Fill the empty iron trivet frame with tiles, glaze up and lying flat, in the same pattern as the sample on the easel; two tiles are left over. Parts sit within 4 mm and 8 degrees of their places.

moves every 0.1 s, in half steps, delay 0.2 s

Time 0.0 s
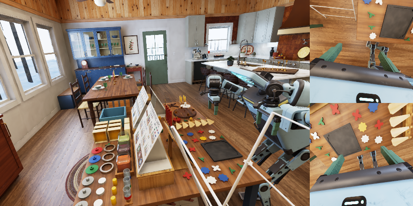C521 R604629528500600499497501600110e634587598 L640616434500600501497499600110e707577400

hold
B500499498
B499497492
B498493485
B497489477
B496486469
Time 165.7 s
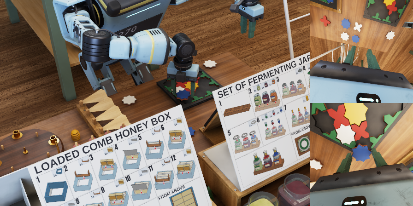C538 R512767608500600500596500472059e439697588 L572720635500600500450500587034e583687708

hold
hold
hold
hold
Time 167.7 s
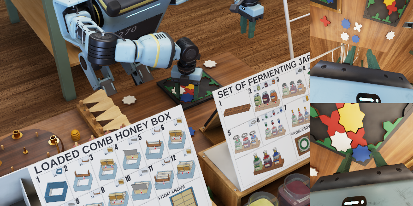C538 R514772609500600500596500472062e442700588 L572720635500600500450500587034e583688708

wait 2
R493484500
R480470502500496500505
R447474504500490500500
R416486508500486500500e426478479
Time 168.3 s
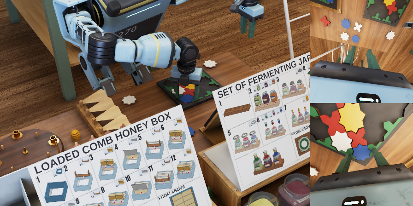C538 R513771610500600500596500472064e442699588 L572721635500600500450500587034e583688708

R399494509500484500500
R395496509500482500500
R392500510502482501500
R393500508502482501500
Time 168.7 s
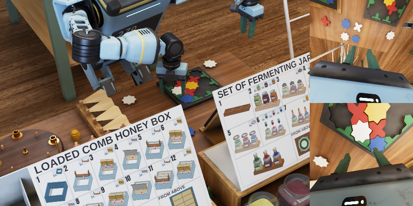C538 R498767611500600499598499481069e427695584 L572720635500600500450500587034e583687708

R395500509502482501500
R396500510502482501500
R409502509499484502500e411502510
R427506506499486502500
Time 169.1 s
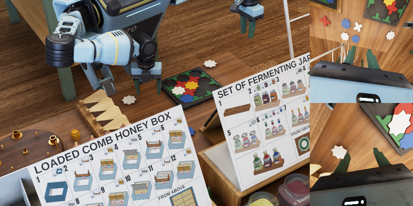C538 R474767613501600500600499495069e405696582 L572721635500600500450500587034e583687708

R455510504502492501500
R476514501502496501500
R490510501
hold
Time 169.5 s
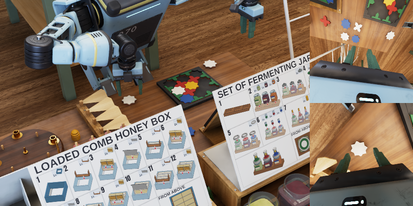C538 R458768614501600500600499505069e389698584 L572720635500600500450500587034e583688708

hold
R500500500
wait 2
R500518500
R499532502
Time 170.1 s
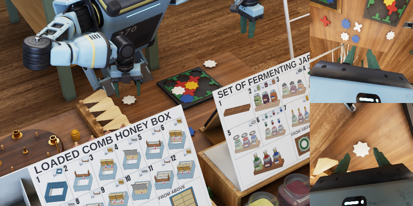C538 R457770614500600500600500505069e388699585 L572720635500600500450500587034e583688708

R500530500
R500518500
R502510501
hold
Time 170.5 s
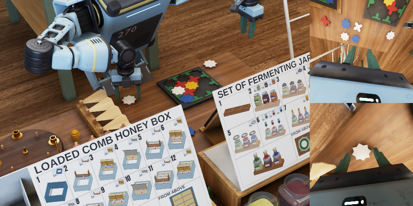C538 R457775614500600500600500505069e389701584 L572720635500600500450500587034e583688708

R500500500
R500498500500500500487
hold
R500500500
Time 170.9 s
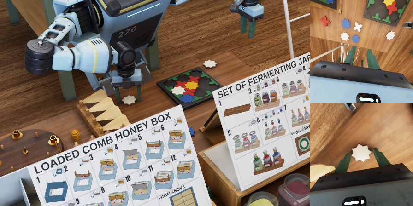C538 R457776614500600500600500505069e389702584 L572720635500600500450500587034e583688708

hold
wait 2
R500482500
R503464502
R526454514500494500500e530466498
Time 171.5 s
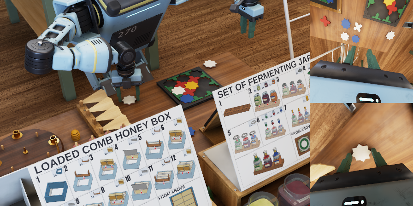C538 R457775614500600500600500505059e389702584 L572720635500600500450500587034e583688708

R556454528500488500500
R577470539499482502500
R589488547500478500500
R591500551500478500500e622490502
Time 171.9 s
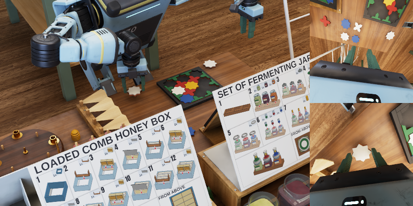C538 R465766619500600500599500511059e396696583 L572720635500600500450500587034e582688707

R591500551500478500500e622488513
R594500550501476498500e614492523
R594500550501476498500
R592500549498478499500
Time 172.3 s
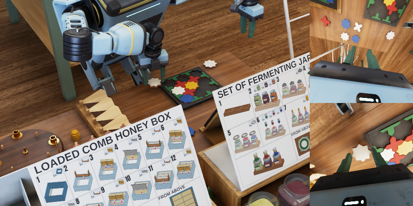C538 R485765630499600500596501528059e423693584 L572720635500600500450500587034e582687708

R587500546498480499500
R576506541501482498500
R560510533501484498500
R533516519
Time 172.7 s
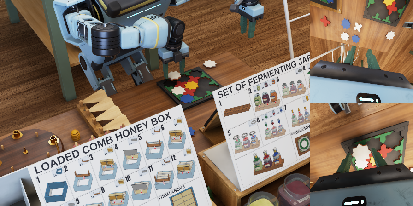C538 R505766640499600500590501544059e446693591 L572720635500600500450500587034e582688707

R513522506
R503516499
hold
hold
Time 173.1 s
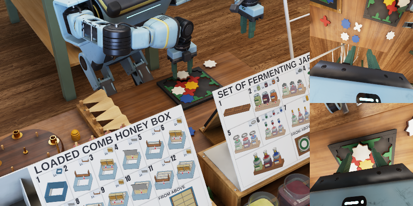C538 R511769644500600500587500548059e454697595 L572720635500600500450500587034e582688707

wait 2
R500500500500498500500
hold
R500500500500500500500
hold
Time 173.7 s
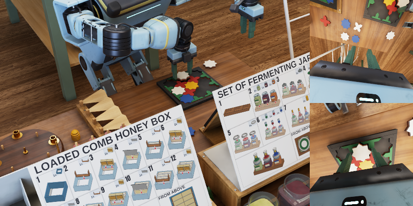C538 R511770644500600500587500549059e454697595 L572720635500600500450500587034e582688707

hold
R503502499
R504504500
R504508500
R502508501
R500510500
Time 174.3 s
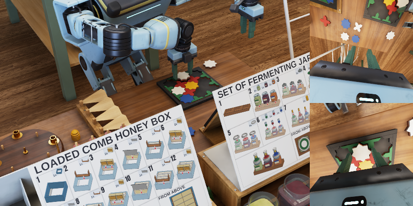C538 R512770644500600500587500549059e455697595 L572720635500600500450500587034e582688707

R500510500
R500506500
hold
hold
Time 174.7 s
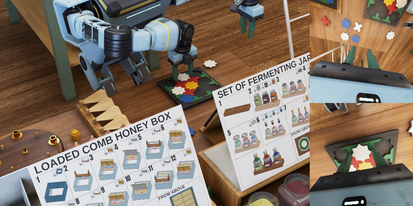C538 R512772644500600500587500549059e455699596 L572720635500600500450500587034e582688707

R500500500500498500505
hold
R500500500500500500500
hold
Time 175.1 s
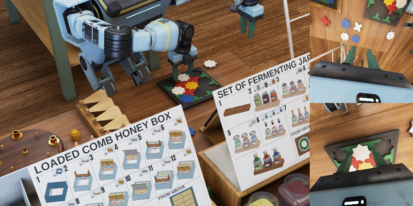C538 R512772644500600500587500549064e455699596 L572720635500600500450500587034e582688707

hold
hold
R497484498e496484500 L492512509500498500535
R490466494 L482526521500496500500
R466454483 L472544537500492500500
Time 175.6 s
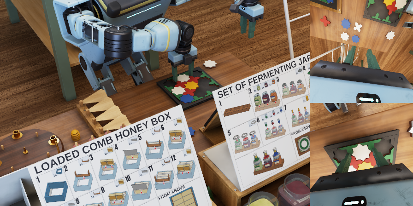C538 R512772644500600500587500549064e455699596 L571721635500600500450500587035e582688707

R441452474 L464560546500490500500
R427450466 L456566550500488500500
R420452461 L453570555499488502500
R419454460 L455570556499488502500e516526541
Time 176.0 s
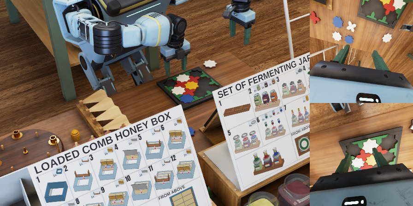C538 R503762640500600500587500549064e447693592 L565731643501600500445500583069e586692714

R422456462 L454570558499488502500e513522539
R432462469 L455570556500488500500
R443470473e429486493 L455572556502488501500
R462478481 L456568555501488503500
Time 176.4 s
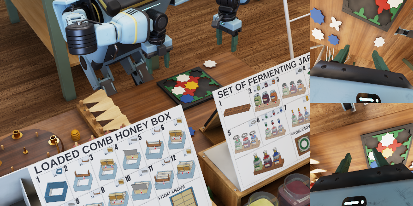C538 R486752631501600500587499549064e427688586 L555747656501600499437501578069e590698723

R476486489 L457566553501490503500
R489492495 L464560546500490500500
L470550536500492500500
L482538521
